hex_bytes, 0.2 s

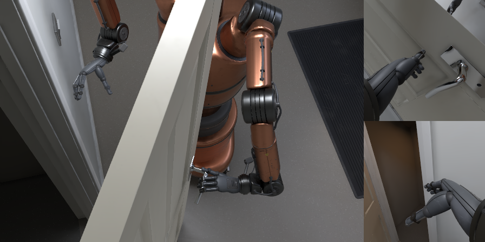R -222 1231 684, 19 45 -87, -89 -29 -35, 81, tips 13 -10 103, 18 89 104, 3 90 105, -11 90 102. L 127 1412 452, -75 67 1, 66 74 13, 0, tips 54 -80 68, 19 -67 88, 4 -71 93, -11 -66 89. Camera 2470, 4 90 44, 100 -4 0

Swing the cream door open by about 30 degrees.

80080180080080080000080080080080080080080080080080080080084D8FB62E80077378AFFF800800800800800800800800800800800800
